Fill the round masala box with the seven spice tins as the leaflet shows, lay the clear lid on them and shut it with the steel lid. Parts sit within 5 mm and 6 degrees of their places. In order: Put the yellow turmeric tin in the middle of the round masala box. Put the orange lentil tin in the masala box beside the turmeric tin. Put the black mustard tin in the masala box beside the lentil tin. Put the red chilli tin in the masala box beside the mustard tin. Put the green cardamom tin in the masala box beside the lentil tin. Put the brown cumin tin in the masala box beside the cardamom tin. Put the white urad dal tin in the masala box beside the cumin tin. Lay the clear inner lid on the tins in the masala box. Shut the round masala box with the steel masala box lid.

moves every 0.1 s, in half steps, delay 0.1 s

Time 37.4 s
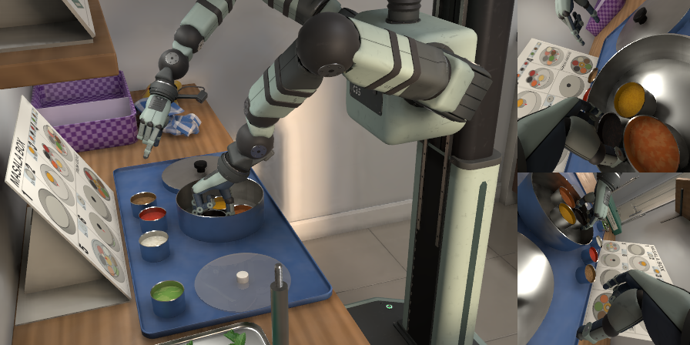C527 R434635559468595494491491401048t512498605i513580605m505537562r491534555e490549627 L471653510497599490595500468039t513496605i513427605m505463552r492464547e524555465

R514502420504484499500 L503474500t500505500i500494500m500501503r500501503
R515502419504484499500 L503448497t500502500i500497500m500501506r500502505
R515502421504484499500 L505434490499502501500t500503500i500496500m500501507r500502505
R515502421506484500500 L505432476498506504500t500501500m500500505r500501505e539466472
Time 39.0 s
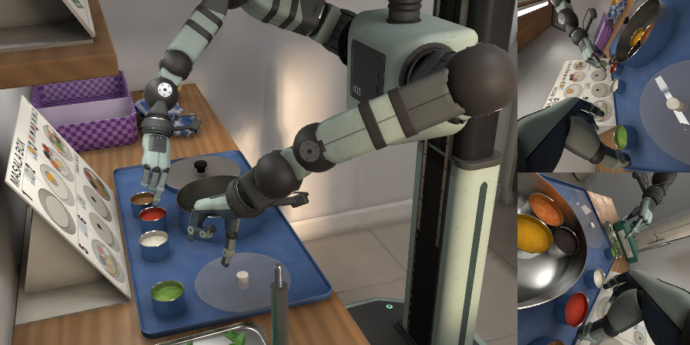C527 R441640517471595494520500402048t512498605i513580605m505537562r491534555e483554590 L474635454468594487572516433047t512502605i512420605m505464563r492466555e568559432

L501498501
hold
hold
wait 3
R500498506 L500498506
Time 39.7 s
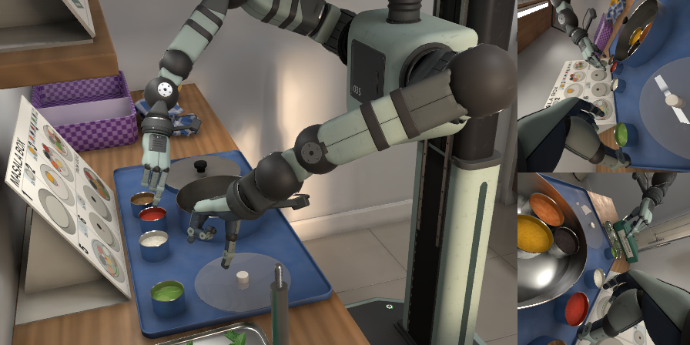C527 R441640517471595494520500402048t512498605i513580605m505537562r491534555e483554590 L474635454468594487572515433047t512502605i512420605m505464563r492466555e568560431

hold
hold
hold
R497518503500508500500
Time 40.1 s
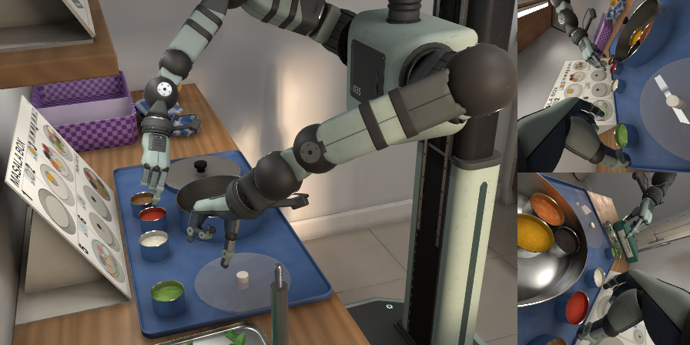C527 R441640517471595494520500402048t512498605i513580605m505537562r491534555e483554591 L474635454468594487572515433047t512502605i512420605m505464563r492466555e568559432

R491538505500514500500
R491546505500514500500
R494542503500510500500t500502500i500498500e487534495
R499536501500506500500t500505500i500494500
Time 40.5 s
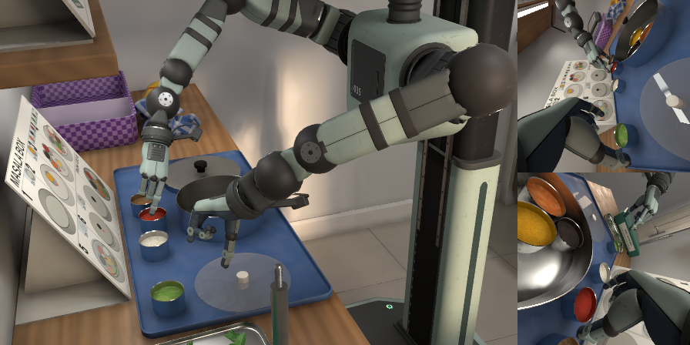C527 R439646518470595496512500401048t512498605i513580605m505537562r491534555e481557589 L474635454468594487572515433047t512502605i512420605m505464563r492466555e568559432

R500530503t500508500i500491500
R501516501t500510500i500495500
Rt500504500i500494500
Rt500499500i500499500
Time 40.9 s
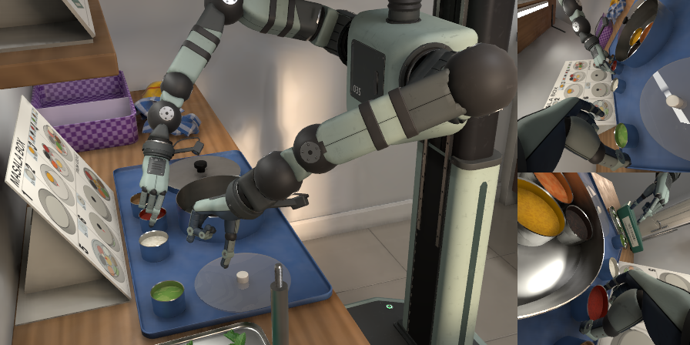C527 R438653518471596497509500400037t512506605i513573605m505537562r491534555e480562588 L474635454468594487572515433047t512502605i512420605m505464563r492466555e568559431

R504500502t500502500i500494500r500500499
Rt501508500i501490500m500500497r500500498
Rt501512500i501488500r500500497
R500494503
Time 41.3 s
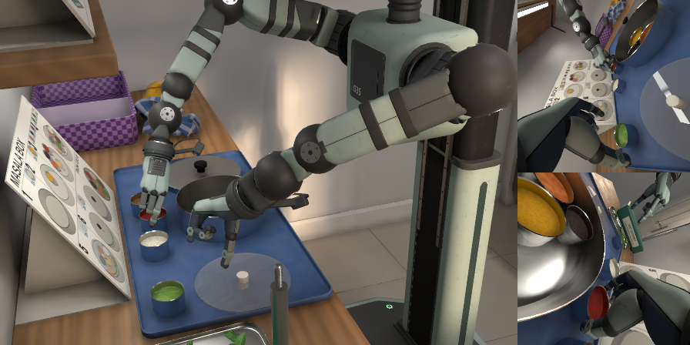C527 R439653518470595497509500400035t512506605i513570605m505537561r491534554e480562588 L474635454468594487572515433047t512502605i512420605m505464563r492466555e568559431

R501478504t501513499i501488499m500500497r500500498
R500456503r500500498
R501430501499498501500m500500497r500500498
R507414502t500512499m500500497r500500498
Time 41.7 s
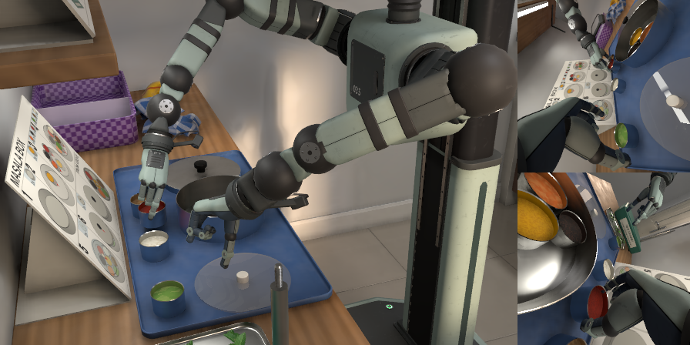C527 R438647518470595497510500400034t513506605i513570606m505537557r492534551e481559589 L474635454468594487572515433047t512502605i512420605m505464563r492466555e568559432

R529418506500496500500
R556438511501492499500m500500498r500501498
R579464512501490499500
R586486511500490500500m500501498r500501498e519468523
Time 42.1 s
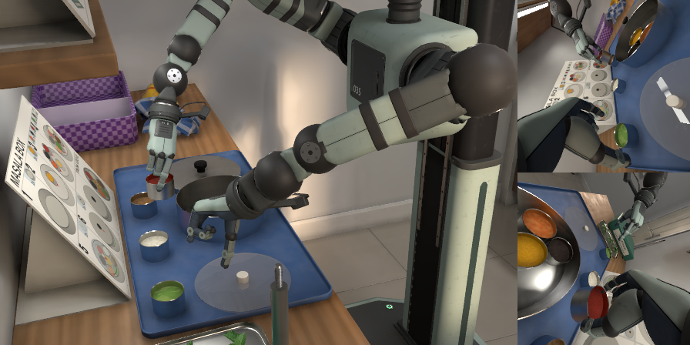C527 R446632519470595496514500401035t513506604i513570606m505537554r491534549e486547593 L474635454468594487572515433047t512502605i512420605m505464563r492466555e568559431

R572502510500492500500
R549508509500494500500
R527512505
R511514503r500501499
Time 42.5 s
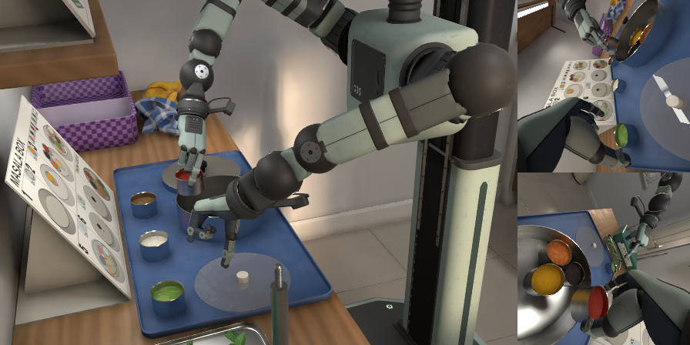C527 R460633521470595494519500402035t513506604i513570606m505538553r491535548e489542597 L474635454468594487572515433047t512502605i512420605m505464563r492466555e568559432

R504510502
hold
R501498501
hold
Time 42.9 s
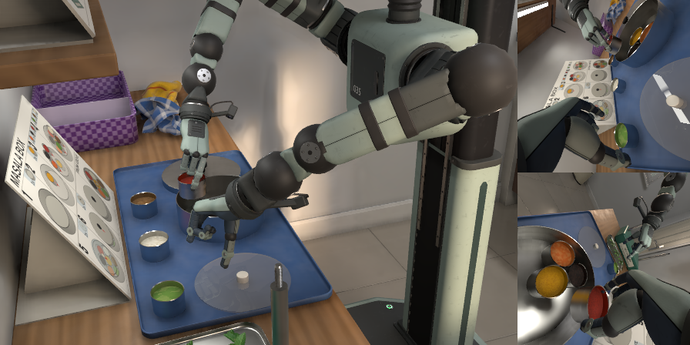C527 R460635520470595494519500402035t513506604i513570606m505538553r491536547e488543597 L474635454468594487572515433047t512502605i512420605m505464563r492466555e568559432

hold
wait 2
R501514501
R500528500
R497530500
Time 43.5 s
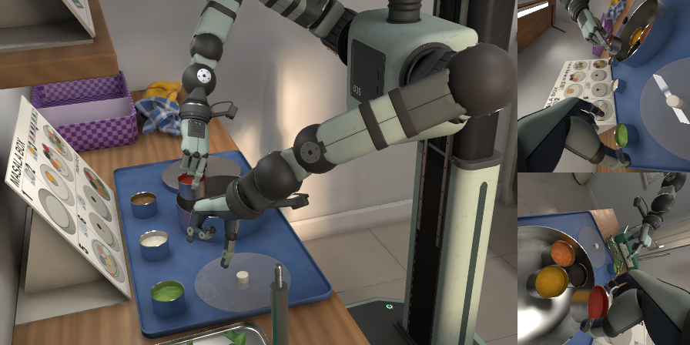C527 R460636520470595494519500402035t513506604i513570606m505538553r491536547e488543596 L474635454468594487572515433047t512502605i512420605m505464563r492466555e568559432

R496520498
R497516500
R500516503
R503524503
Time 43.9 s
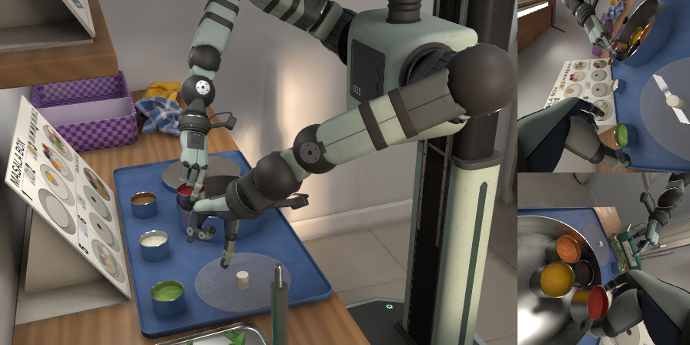C527 R459641520471595494519500402035t513506604i513570606m505538553r491536547e486547594 L474635454468594487572515433047t512502605i512420605m505464563r492466555e568559432

R501530501
R501532501
R503530500
R504524499
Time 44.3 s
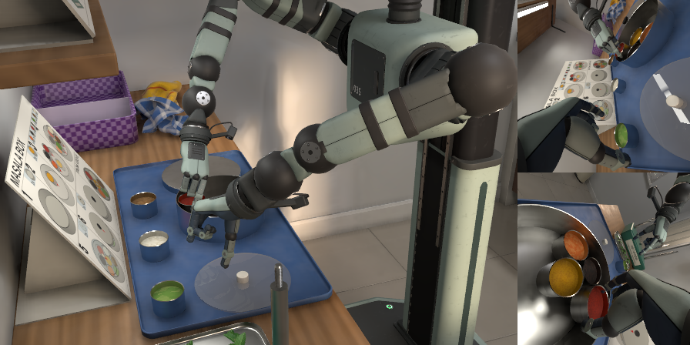C527 R459647520471595494519500402035t513506604i513570606m505538553r491536547e484551593 L474635454468594487572515433047t512502605i512420605m505464563r492466555e568559432

R504518499
R503512500
R501506501
hold
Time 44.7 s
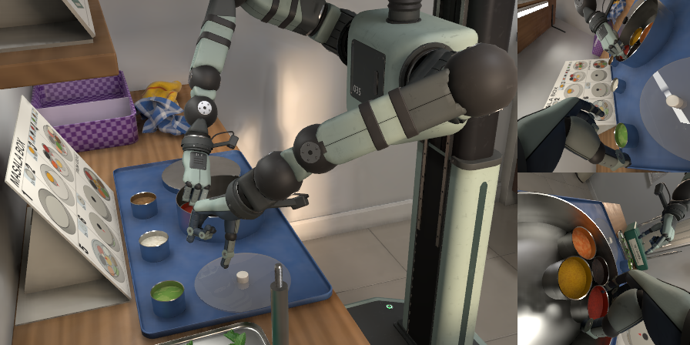C527 R460652519470595494519500402035t513506604i513570606m505538553r491536547e483554591 L474635454468594487572515433047t512502605i512420605m505464563r492466555e568559431

hold
Rt500506500i500494500 L499498501499502499500
R500500503500498500500t500499500i500499500 L496500501500504497500
Ri500501500 L491502502500506494500
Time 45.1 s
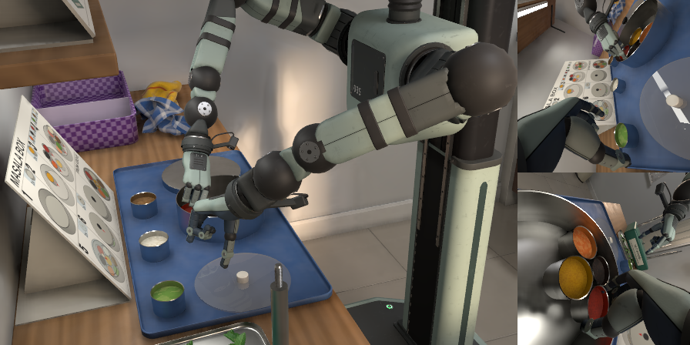C527 R460652519470595494519500402036t512506604i512570606m505538553r491536547e483554591 L474635454469594487572514432047t512502605i512420605m505464563r492466555e567559432

L487502501500508494500
R503500503t500499500i500501500 L484502501499512493500
Ri500501500 L482502501500514492500
Rt500496500i500505500 L482504501500514492500
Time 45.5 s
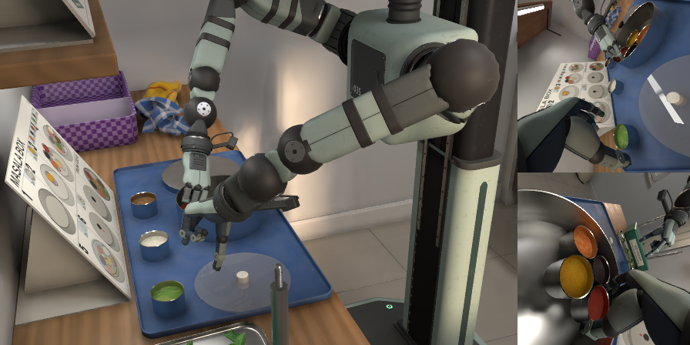C527 R460652519470595494520500402038t512504604i512572605m505538553r491536547e482554591 L471636454473596489567511427047t512502605i512420605m505464563r492466555e563558433

R501494501t500498500i501503500 L482504501500514492500
R501474501t500496500i501507500m500499502r500499502 L482504501499514490500
R501450501t500498500i500504500m500499504r500499504 L482502501498514491500
R498434507500502500500t500497500i500504500m500500505r500498505e517464522 L482502501499514493500
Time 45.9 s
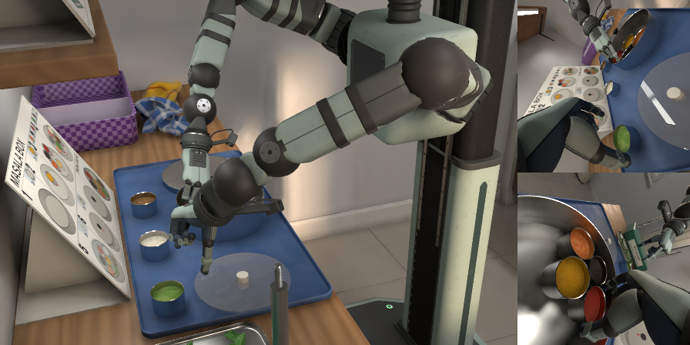C527 R460649519471595494520500402045t512500604i513577606m505537554r491535548e483553591 L466637454479597492560507420047t512502605i512420605m505464563r492466555e554558436

R495432515499506501500m500500505r500499505 L482502501500512492500
R482452543494516500500m500500505r500499504 L482504501499512490500
R468478572492528500500m500499504r500500503 L482504501499514490500
R461492590489536499500m500500503r500500502 L483504502500514492500
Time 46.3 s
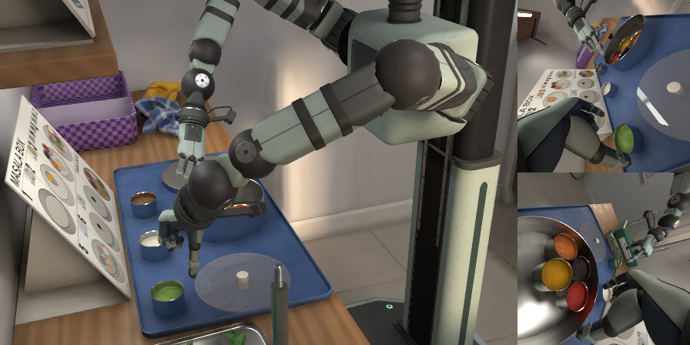C527 R457637525470595494512498401048t512498604i513580606m505537560r492534554e487545599 L463638453484599494552503415047t512502605i512420605m505464563r492466555e546559440

R460496593487538501500 L484502504499512493500
R460496593487538501500 L487502501500510494500
R459496592487538501500 L493504501500508494500
R458496593487536501500 L496504501
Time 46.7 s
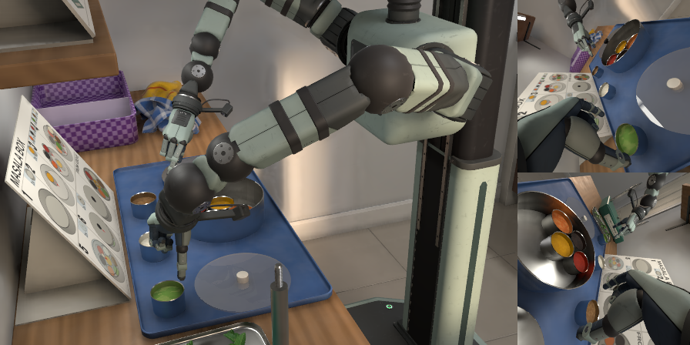C527 R448637544469595494485488402048t512498604i513580606m505537562r492534555e488545615 L459639453489599496545501411047t512502605i512420605m505464563r492466555e539562444

R459496592489536499500e518522573 L496504501499504499500
R460496593489538499500 L497506500
R459496592487538501500 L500508500
R461496590489536502500 L501508501
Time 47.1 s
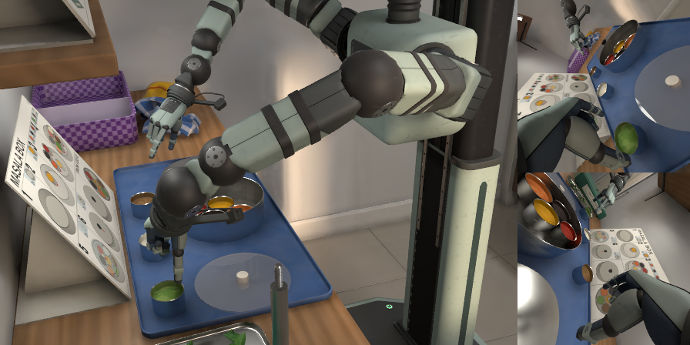C527 R438636563468594494459480411048t512498604i513580606m505537562r492534555e492549632 L458641453491599496543500410047t512502605i512420605m505464563r492466555e536564446

R462496586490534501500 L503506500
R472496567492528500500 L503504500
R480496546494520500500
R489498524
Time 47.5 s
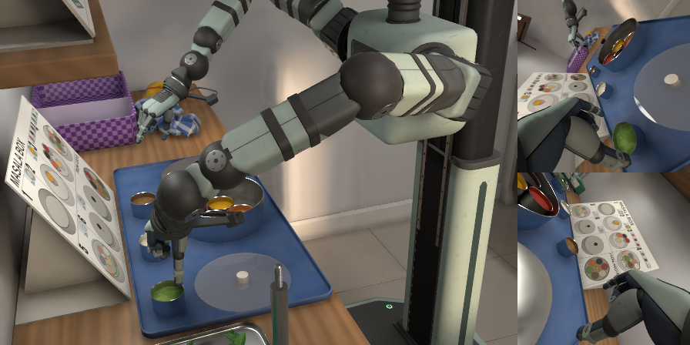C527 R430636579467594494440474424048t512498604i513580606m505537562r492534555e497553642 L458642453490599496543500410047t512502605i512420605m505464563r492466555e536565445

R498498507 L501498499
hold
hold
hold
hold
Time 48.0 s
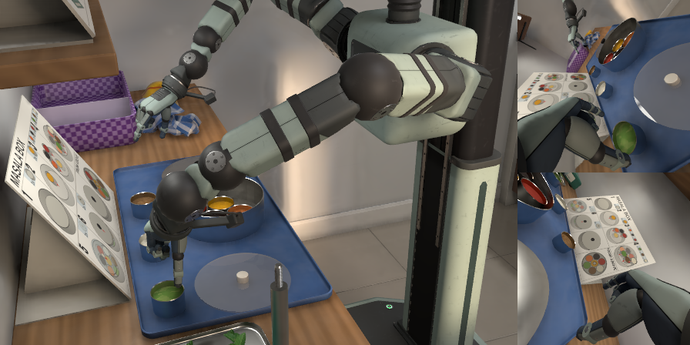C527 R429636581466594494439474426048t512498604i513580606m505537562r492534555e498553644 L458642453491599496543500410047t512502605i512420605m505464563r492466555e536565446

hold
R503498497 L504498499
hold
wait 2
L496518498
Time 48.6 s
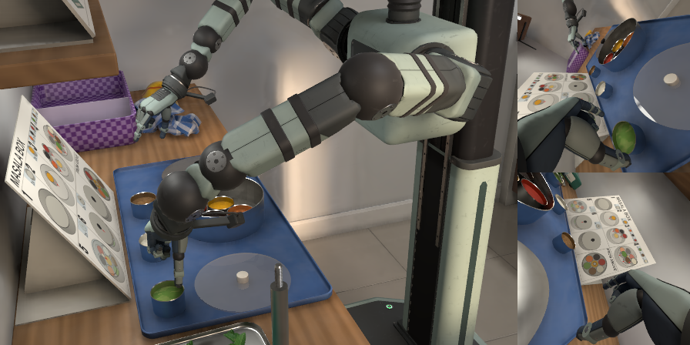C527 R429636580466594495439474426048t512498604i513580606m505537562r492534555e498553644 L458642453490599496543500410047t512502605i512420605m505464563r492466555e536565445

L492536497
L493544498
L494538500t500499500i500502500
L500534500t500496500i500505500
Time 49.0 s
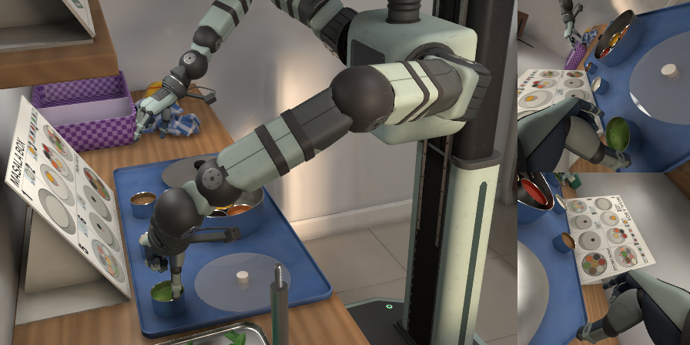C527 R429636580466594494439474426048t512498604i513580606m505537562r492534555e498553644 L457649453491599496543500410047t512502605i512420605m505464563r492466555e533570446

L503528500t500492500i500508500
L503514500t500490500i500510500
Lt500491500i500505500
Lt500502500i500501500
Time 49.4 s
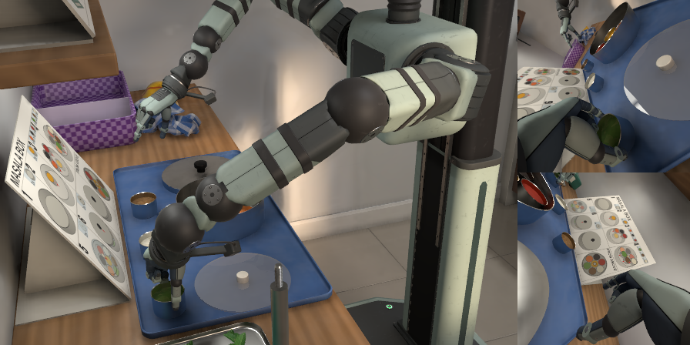C527 R429636580466594494439474426048t512498604i513580606m505537562r492534555e498553644 L456654452491599496543500410035t513494605i512428605m505464563r492466555e532574446

Lt500498500i500504500m500500499
Lt501493500i501510500m500500498r500500498
Lt501489500i501512500m500500497
L503496500m500500497r500500497
L503478500t500488499i501511499m500500497
L503456500m500500497r500500498
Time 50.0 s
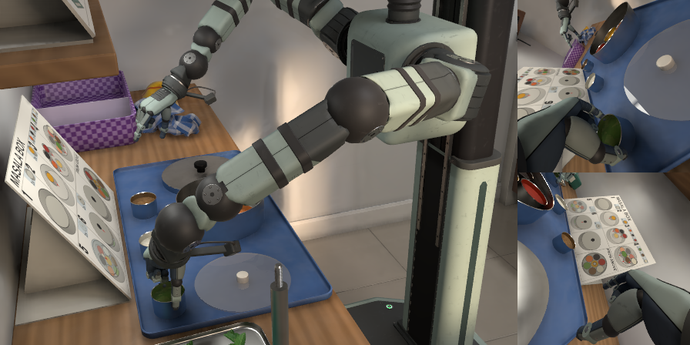C527 R429636580466594494439474426048t512498604i513580606m505537562r492534555e498553644 L456654453490599496543500410035t513494605i513430606m505464560r492466553e532573446

L503430500r500500498
L507418507m500500497r500500498
L514422530
L527442556m500500498r500500498e527452497
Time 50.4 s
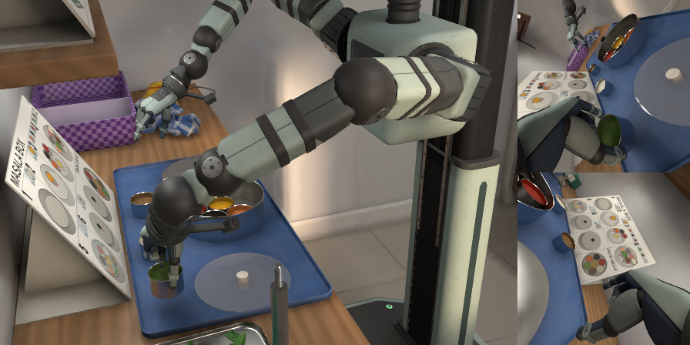C527 R429636580466594494439474426048t512498604i513580606m505537562r492534555e498553644 L457641453490599496543500410034t512494605i513430605m505464556r492466551e535565446

L536466581
L542486597m500499498r500499498
L545496603
L546498604
